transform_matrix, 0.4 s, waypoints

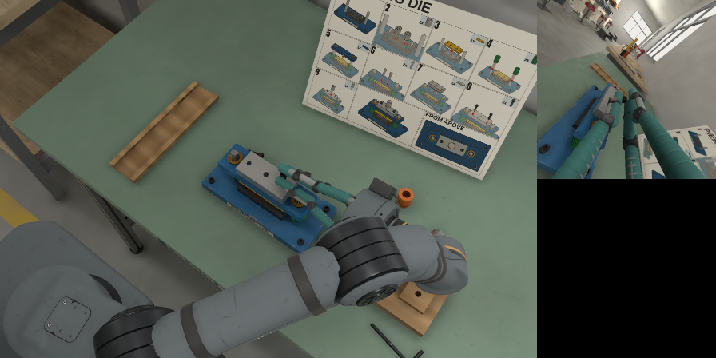R 467 -91 165, 1 99 -11, -1 11 99, 15. Camera 111 -365 970, 36 32 -88, 61 -79 -4
matrix: -1.000 -0.008 0.015 0.467 0.014 0.114 0.993 -0.091 -0.010 0.993 -0.114 0.165; gripper: 0.015

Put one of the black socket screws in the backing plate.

matrix: -1.000 0.000 0.014 0.468 0.014 0.115 0.993 -0.088 -0.001 0.993 -0.115 0.156; gripper: 0.000
